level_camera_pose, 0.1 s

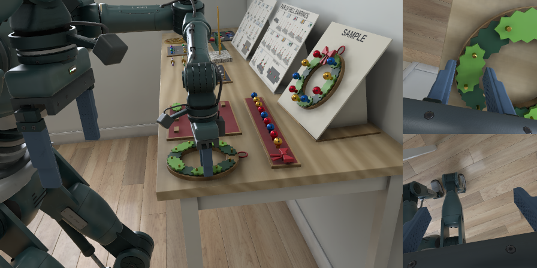R -178 208 404, 0 100 0, -11 0 -99, 110. L -17 423 709, 0 100 0, -15 0 99, 37. Base. Camera 1253, -3 43 90, 100 7 0
R455552351500600500489500401110 L496606427500600500485500599037 B500500500

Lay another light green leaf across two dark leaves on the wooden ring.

L496606427500600500485500599044
